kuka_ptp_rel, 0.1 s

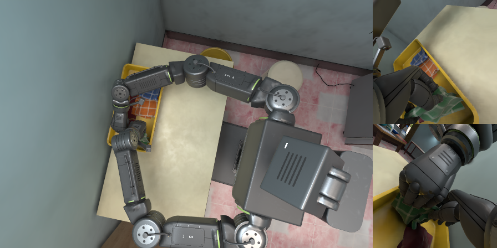R joints 72 15 -72 51 119 -65 -73, 599 16 92, -2 29 -96, -7 95 29, 0, tips 15 40 105, 17 52 105, 4 43 106, -10 40 102, -23 42 91. L joints 84 21 -90 82 94 -68 -27, 525 11 90, -2 29 -96, -7 95 29, 0, tips 13 -26 103, 18 -39 104, 3 -37 105, -11 -38 103, -23 -40 92. Torso joints 660. Base. Camera 333 -12 995, 2 -7 -100, -96 -27 0

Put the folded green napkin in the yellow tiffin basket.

R: PTP_REL {A1 -0.38, A2 0.00, A3 0.38, A4 -0.61, A5 0.38, A6 -0.28, A7 -0.83}
L: PTP_REL {A1 -0.04, A2 -0.73, A3 -0.22, A4 -0.79, A5 -0.11, A6 -0.26, A7 0.01}
